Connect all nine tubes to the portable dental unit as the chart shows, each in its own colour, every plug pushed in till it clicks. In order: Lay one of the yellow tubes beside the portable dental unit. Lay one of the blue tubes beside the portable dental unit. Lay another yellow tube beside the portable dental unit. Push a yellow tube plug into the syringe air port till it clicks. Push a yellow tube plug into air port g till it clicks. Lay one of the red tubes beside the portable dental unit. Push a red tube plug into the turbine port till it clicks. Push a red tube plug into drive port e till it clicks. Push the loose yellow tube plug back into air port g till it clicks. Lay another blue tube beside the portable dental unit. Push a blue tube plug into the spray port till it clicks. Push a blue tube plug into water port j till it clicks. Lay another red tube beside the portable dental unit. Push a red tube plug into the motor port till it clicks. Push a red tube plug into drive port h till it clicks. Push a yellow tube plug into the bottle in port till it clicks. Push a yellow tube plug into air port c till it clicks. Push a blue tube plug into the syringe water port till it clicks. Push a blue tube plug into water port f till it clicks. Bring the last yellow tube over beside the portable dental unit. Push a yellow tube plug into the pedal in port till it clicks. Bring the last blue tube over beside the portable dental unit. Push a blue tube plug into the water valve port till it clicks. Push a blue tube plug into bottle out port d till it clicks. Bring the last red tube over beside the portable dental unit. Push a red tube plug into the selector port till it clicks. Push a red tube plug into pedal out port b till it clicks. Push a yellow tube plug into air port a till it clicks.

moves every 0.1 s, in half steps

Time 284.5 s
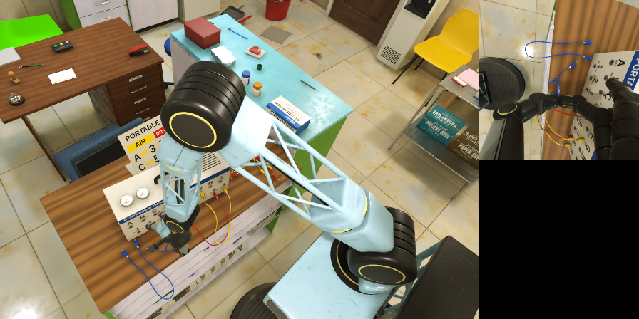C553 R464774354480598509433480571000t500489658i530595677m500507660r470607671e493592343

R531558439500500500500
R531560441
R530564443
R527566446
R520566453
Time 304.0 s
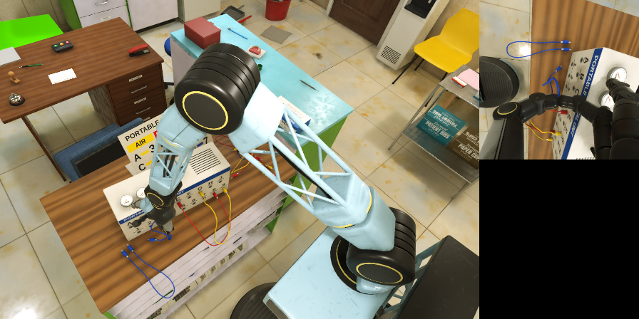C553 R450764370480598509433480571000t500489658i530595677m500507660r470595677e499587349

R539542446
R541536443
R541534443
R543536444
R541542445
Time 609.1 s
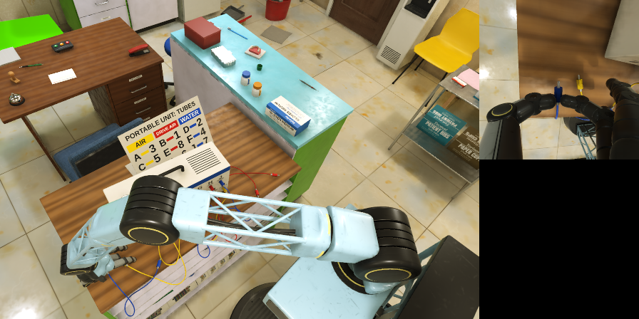C553 R401809339503599516574487565006t500483657i530594676m500512662r470595676e469649323

R495580511
R497558509
R499538504
R500520503t500505497e500520506
R501516501e499518510
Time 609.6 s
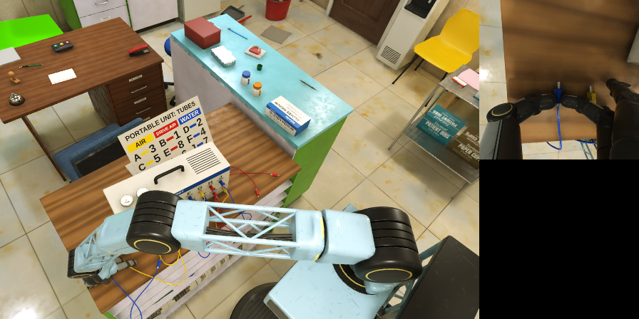C553 R400822340502599516575488565007t500483657i530594676m500513661r470595676e469663324

R501518501e500514506
Rt500505498m500488495
Rm500488496
hold
hold
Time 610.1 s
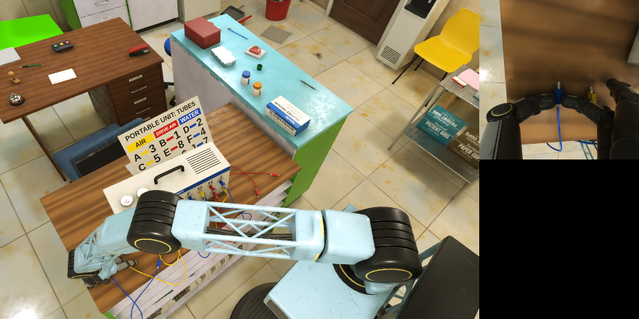C553 R400822340503599516575487565007t500483657i530594676m500513659r470596676e469664324

hold
hold
hold
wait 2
Rt500504498m500489496
Rt500502499m500495498
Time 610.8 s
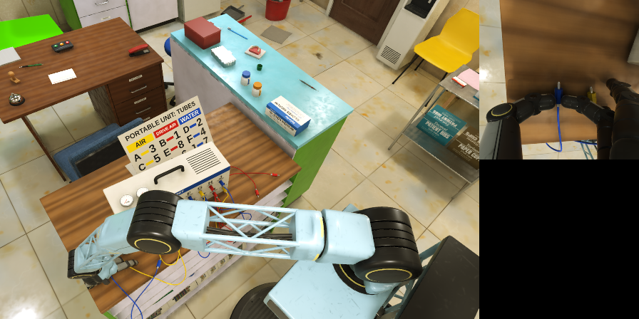C553 R400822340503599516575487565007t500482657i530594676m500513659r470596676e469664324

Rt500499500m500499500r500500501
Rm500501500r500499500
Rm500501501r500499500
Rt500498500r500499500
Rt500497500i500502499m500503501r500501500
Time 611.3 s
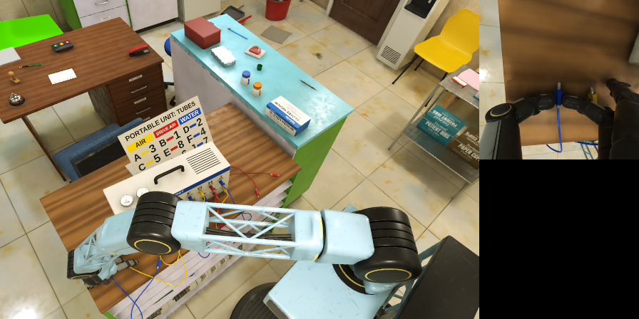C553 R400823340503599517575486565010t500481656i530594676m500514659r470598674e469665324

Rt500493501i500507497m500508501r500503499
Rt500490502i500518490m500510501r500516491
Rt500489503i500520488m500507501
Rt500489504i500519487m500502500r500522484
Rt500490505i500513490r500514489
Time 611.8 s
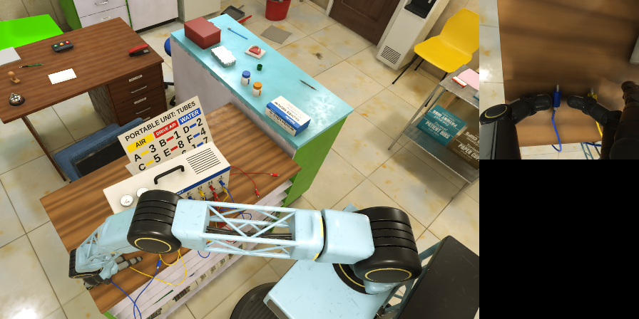C553 R400823341502599516575488566024t500476654i530617663m500523660r470619661e469664324

R501504499t500491505i500508494m500499500r500509493
R501490499t500491506i500505497
R501468499t500491506i500503498
R507454498503502506500t500495504
R521450498507506513500t500504499
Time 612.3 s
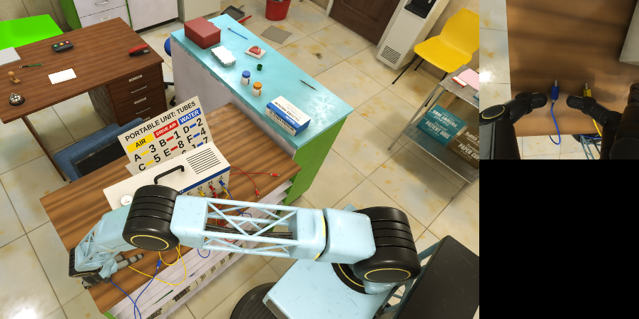C553 R402816340499599517576490565032t500467661i530624657m500523660r470625657e469657323

R534456497510510521500t500507498e503422416
R540462496512512528500t500507497
R541468498513512529500
R541470498510512530500t500503499
R540472496510512530500
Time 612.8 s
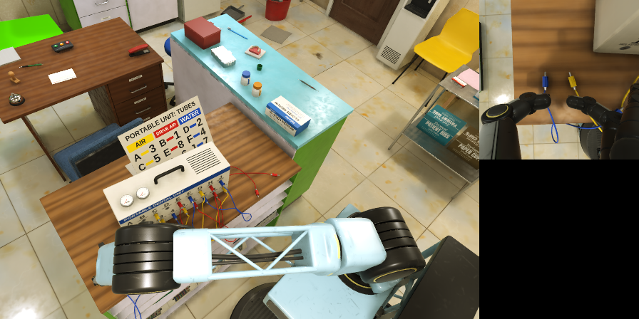C553 R412807340476593527583506555025t500475658i530624657m500523660r470625657e472640296

R541472498512512531500t500501500e530504359
R541470495511512532500e533512371
R544470498511512535500e533518388
R544472498511512535500e529518412
R545474499509512537500e523518436
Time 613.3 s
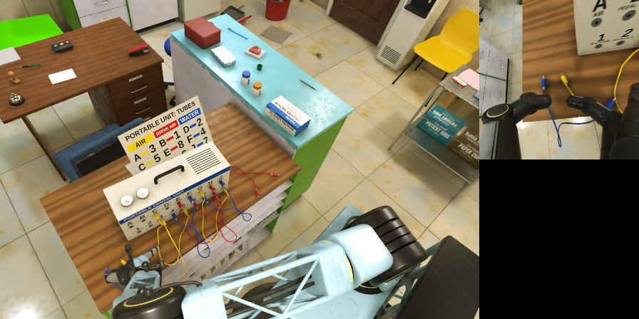C553 R423798339452579538584528547024t500475658i530624657m500523660r470625657e479641268

R544474498509512537500e516514457
R545474496506510537500e507510481
R545474496506510537500e496510507
R545476496506508537500e488512524
R547478498505508538500e481518537
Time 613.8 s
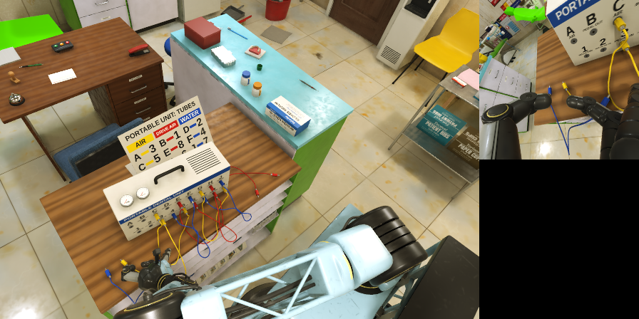C553 R434790339432556547574553542024t500475658i530624657m500523660r470625657e480642266

R548478496502508538500e478526546
R544484498505508530500e477524553
R530504501504514504500e483500553
R516522507505518480500e492480534
R506528506505518469500e500472511
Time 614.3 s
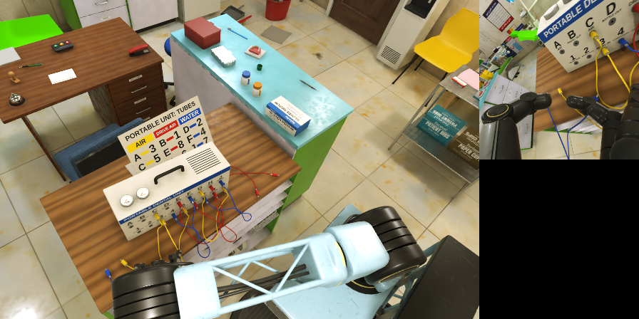C553 R443789340436550558575555536024t500475658i530624657m500523660r470625657e475643277

R503528506502518466500e503474503
R503528506502520466500e503480500
R503528506504520465500
R501530504504520465500
R501530504505520466500
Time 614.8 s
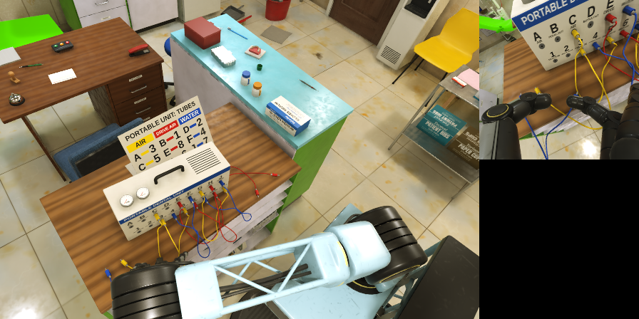C553 R444797342465563570594527522024t500475658i530624657m500523660r470625657e476640277

R500530506505520466500
R500530506505520466500
R502532507506518467500
R503532506506518467500
R503530506508520469500
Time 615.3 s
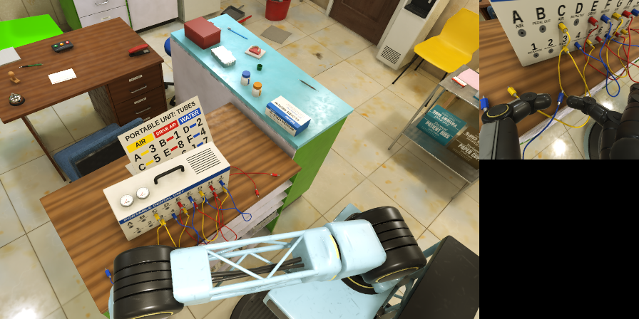C553 R446804343498563577600496506024t500475658i530624657m500523660r470625657e472647287

R503532506507518473500
R503540506503510483500
R503538503501504493500
R501524501
R499510499500500500500
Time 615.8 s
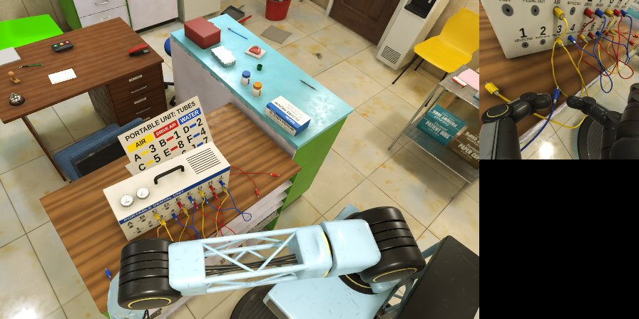C553 R446812344511561579599484499024t500475658i530624657m500523660r470625657e470660295

hold
hold
R502512507503506500500
R502524516507514498500
R500534520508518497500
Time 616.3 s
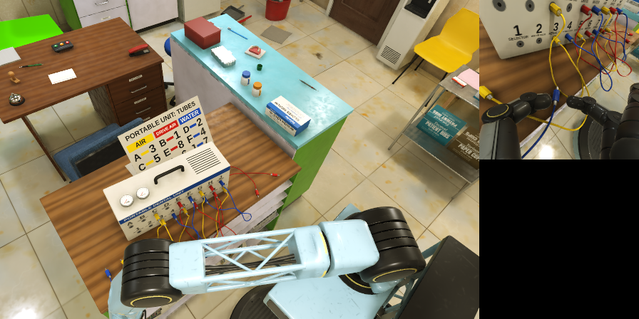C553 R446816346517558580598484491024t500475658i530624657m500523660r470625657e470665297

R498536520508516500500
R500536514506510500500
R503532506503504500500
R501518501
Rt500500501m500499500
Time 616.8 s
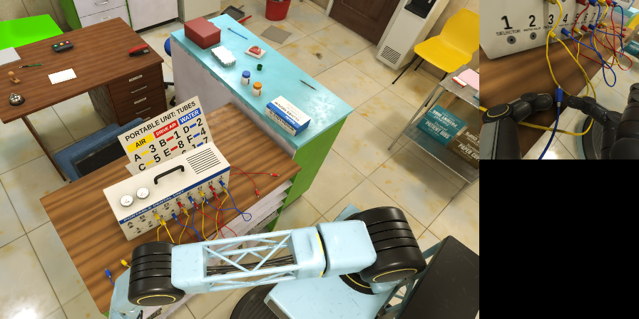C553 R446822349522555580598486483022t500477657i530624657m500523660r470625657e471676300

Rt500504501m500495500
hold
Rt500504501m500495500
Rm500495500
Rt500504500m500495500
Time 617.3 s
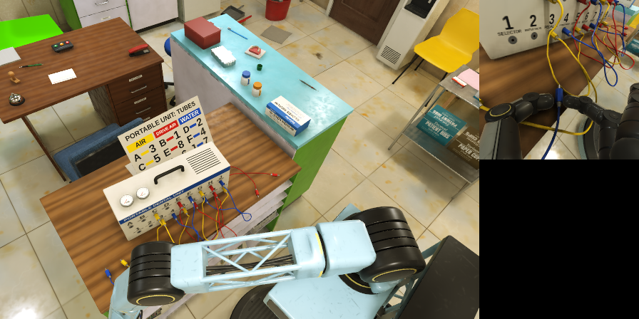C553 R446822349521556580598486484013t500479658i530624657m500516660r470625657e471676300

Rt500504500m500495500
Rt500505500m500495500
Rt500502500m500500501
Rt500505497i500497502m500492495r500498501
Rt500510494i500494505m500484490r500495504
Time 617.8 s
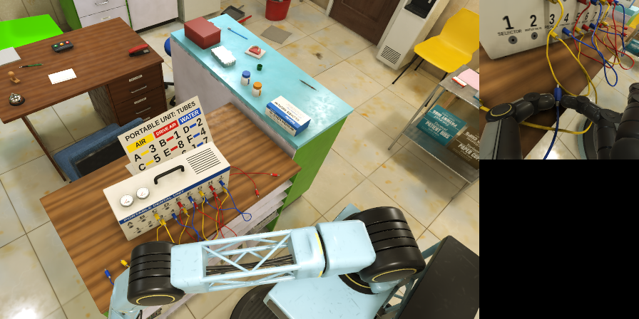C553 R445822349521556580598486484008t500481658i530622659m500512660r470623659e471676300

Rt500515491i500493506m500478485r500493506
Rt500516491i500492506m500478485r500492506
Ri500492506m500477485r500492506
Ri500492506r500492506
Rt500516491i500492505r500492505
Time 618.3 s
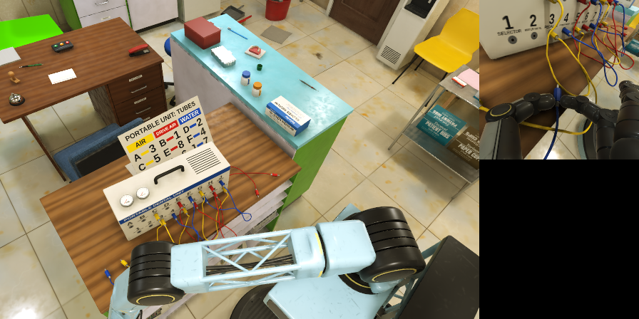C553 R446822349522556580598486484007t500481658i530611668m500511660r470612667e471676300

Ri500492505r500492505
R508508500t500517491i500492505r500492505
R508490500i500492505r500492505
R507470501500498494500i500493504r500492504e497470492
R500450506500494497500t500515492m500478486r500495502e496448493
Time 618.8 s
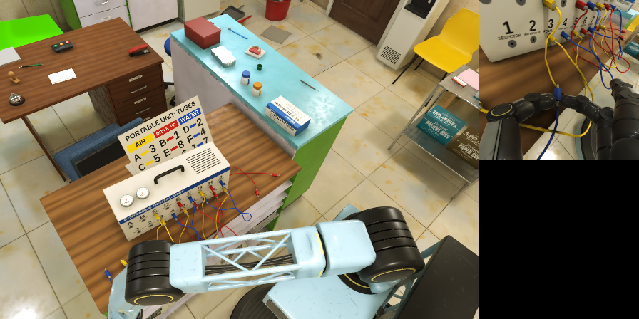C553 R446818349521555581598484485007t500482658i530599675m500512660r470599675e470673299

R497446506499490499500t500511494i500497501m500483490r500496502e497436494
R495460514496482499500t500508495i500497501m500488493r500494502e498444490
R493478521493474499500i500497501r500495502
R495486526493470499500t500508496i500497501r500497501
R493488527494466500500t500509495m500487492
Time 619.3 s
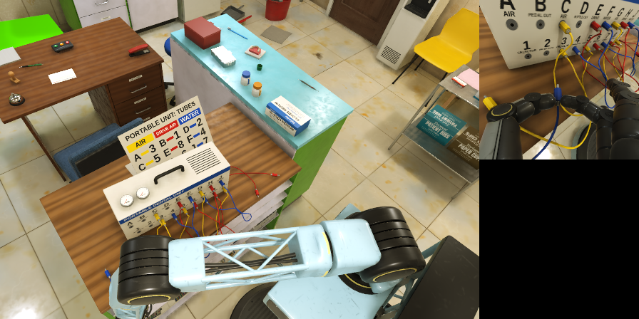C553 R445810354504559581598484507007t500482658i530595676m500512661r470593677e470659296

R493488527499464501500t500510494m500484490r500501500
R493488524499464501500t500512493m500482489
R493488524501464501500t500513492m500480487
R492488528503466503500t500515491m500478485
R492490531506466503500t500516490m500476483e510514452
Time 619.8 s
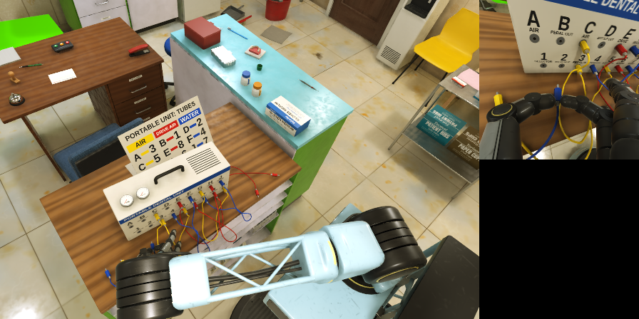C553 R442807362476558578591485539007t500482658i530594677m500512661r470594677e472655287

R488498536509468503500
R477520544506478503500
R470540554501490501500
R481536554
R499524544
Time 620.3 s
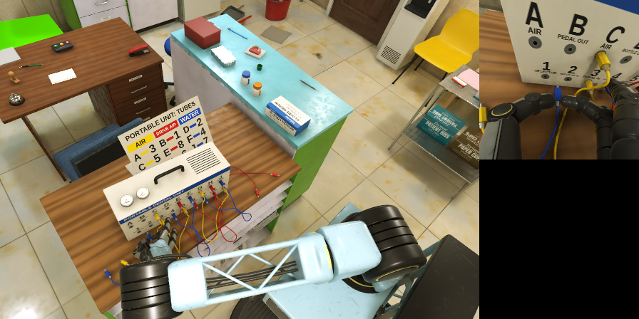C553 R436813375466555576585484550007t500482658i530594677m500512661r470594677e471665288

R515512528
R520504522t500515491m500478485e499512507
R516500515500498500500t500511493i500498501m500483489r500498501
R509500505t500508496i500497501m500488493r500497501
R503498503i500499500m500487493r500499500
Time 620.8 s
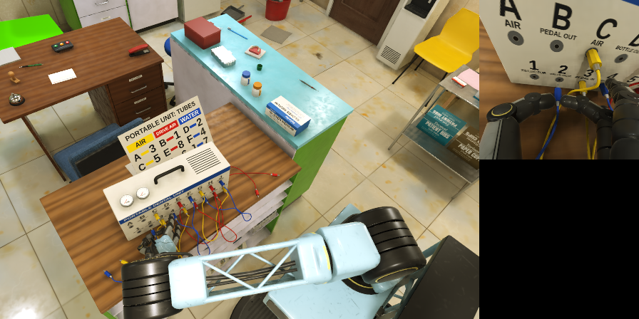C553 R440814379465555575584484551007t500482659i530592677m500512661r470592678e471667291

hold
Rt500509495i500502499r500502499
hold
hold
R499500504501500501500
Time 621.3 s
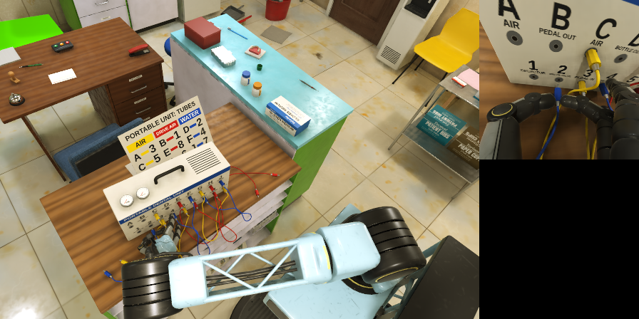C553 R440814379465555576584484551007t500482659i530593677m500512661r470593677e471667291

R500498508
R500498508
hold
Rt500510494i500501500m500485491r500501499
R500500500500498500500t500512493m500482489
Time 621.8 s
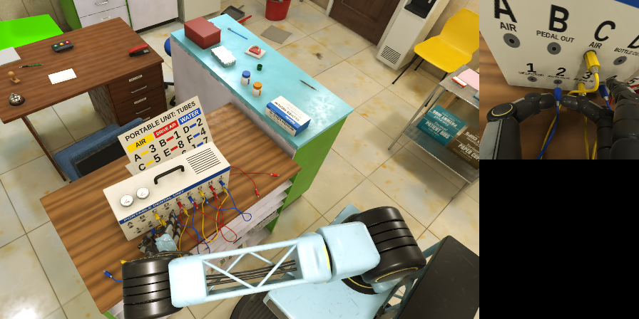C553 R440814380464555576584484551007t500482659i530594676m500512661r470594676e471667291

Rt500513493m500480488
Rt500515492m500478486r500501500
Rt500516490m500476484
R500498503t500517490m500474483
R499498504
R497500509500498500500
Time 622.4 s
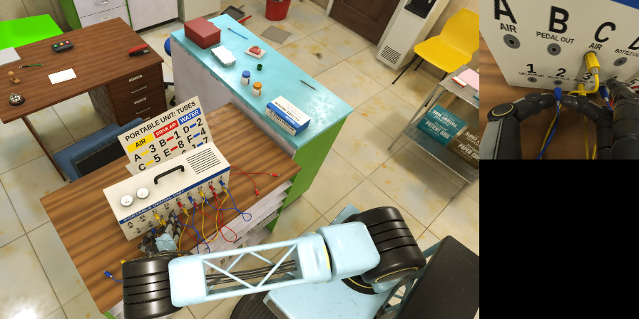C553 R439814381464555576584484552007t500482659i530594676m500512661r470595676e471667292

R496500510
R495500509
R494500506500502500500
R496500507501504501500
R493500510503504500500
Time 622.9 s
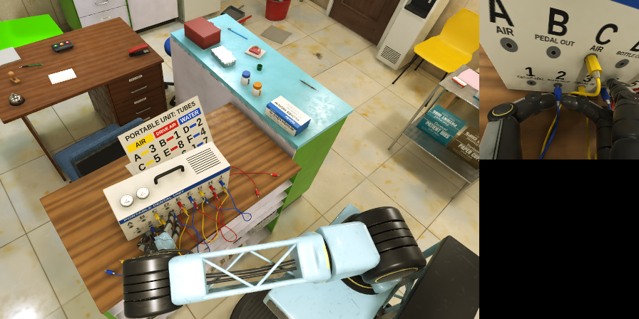C553 R438814382465554577585484550007t500482659i530594676m500512661r470595676e471668293

R493500510
R495500509500502500500
hold
hold
R500500503
R501500501
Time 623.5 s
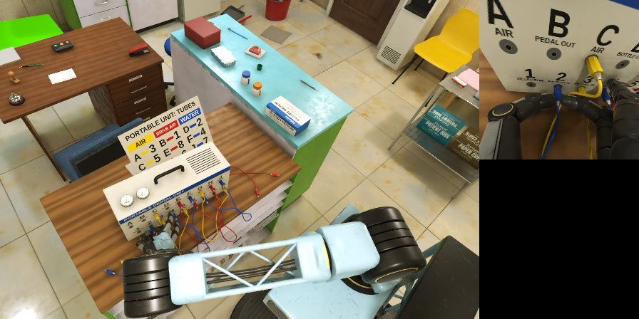C553 R438814382466554577586484549006t500482659i530594676m500512661r470595676e471668293

Rt500513492i500506497m500481487r500508496
Rt500505496i500521488m500494494r500517491
Rt500499498i500518490m500504498r500528482
Rt500498499i500520487m500505499r500526482
Ri500514489m500505500r500524481
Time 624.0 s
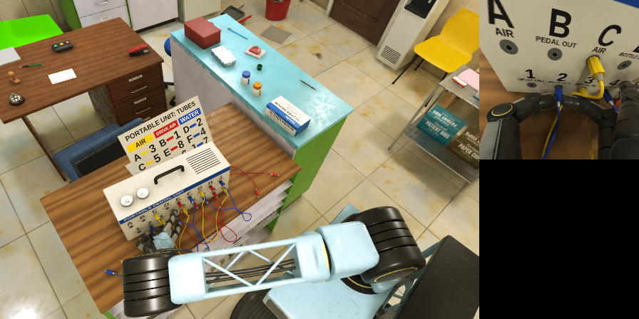C553 R437814383465554577586485549010t500482657i530615665m500515660r470611668e471668293

R506498500r500522482
R508496494497500497500i500504496m500501500r500518484
R510498487493498493500i500505496r500513487
R512498484491498492500m500499500
R511500486491498495500i500504496r500507493e496482499
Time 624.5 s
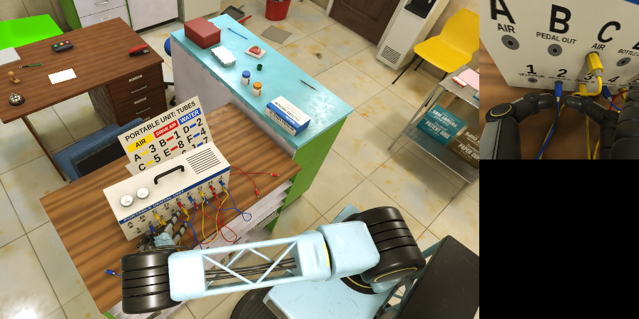C553 R439814380466558574585484551014t500480658i530624658m500518660r470629653e470665294

R510508493i500501499r500505495
R504514499r500503497
R501512501r500500501
Rr500498502
R501498499499500499500r500497503
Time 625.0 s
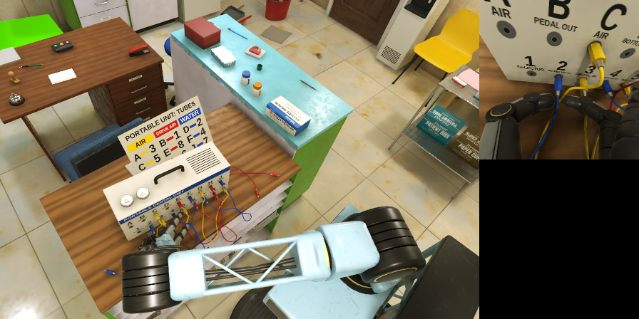C553 R440817379466560573584485552013t500480658i530625657m500517660r470630651e470666294

Rt500502500m500498500r500497504
Rt500501500m500499500r500496505
Rt500504498i500497502m500494497r500493506
Rt500501500i500499500m500499500r500497503
Rt500501500m500498500
